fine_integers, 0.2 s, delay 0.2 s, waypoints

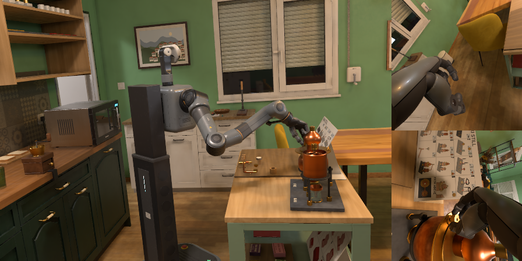R 378 -645 1007, -4 -48 -88, 100 -6 -1, 16, tips 17 32 123, 25 64 124, 6 64 124, -13 40 63. L 521 350 1057, 0 0 -100, -100 9 0, 17, tips 17 -23 108, 26 -69 109, 6 -44 75, -13 -40 66. Base. Camera -1165 -1654 1464, 63 75 -20, 75 -65 -8
37797,-64481,100727,20065,18865,-5250,1579,1679,3200,12266,2509,6418,12398,560,6439,12366,-1317,4020,6341,52075,35043,105696,-21228,23150,48,1677,1735,-2331,10814,2600,-6916,10870,560,-4399,7471,-1312,-4037,6650,0,0,0

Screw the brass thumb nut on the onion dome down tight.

38052,-64513,100983,26811,10024,-7534,167,1826,4607,11789,2457,5652,12210,560,5720,12131,-1319,4022,5937,52116,35097,105600,-21204,23182,46,1770,1745,-2260,10812,2599,-6871,10864,560,-4387,7391,-1328,-4025,6598,2,0,3
